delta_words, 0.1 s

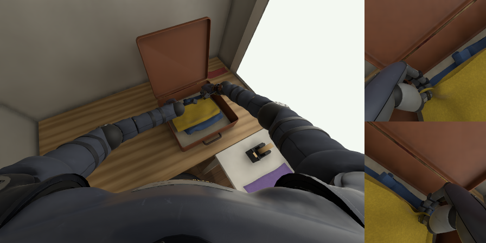R 144 735 555, -8 100 1, -49 -4 87, 1, tips 15 40 124, 23 56 126, 6 56 126, -10 43 56, -22 42 51. L -48 735 455, 2 100 5, 40 4 -91, 0, tips 18 -44 122, 23 -60 126, 6 -58 126, -12 -51 122, -28 -53 110. Base. Head 0 63. Camera 1588, 0 89 45, 100 0 0

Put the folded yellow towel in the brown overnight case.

R right 0 tipaway 0 close 1t506539476i495478489m498478486r500500500l500500500 L right 0 tipaway 0t504466479i496528487m500514493r500500500l500500500 B500500500
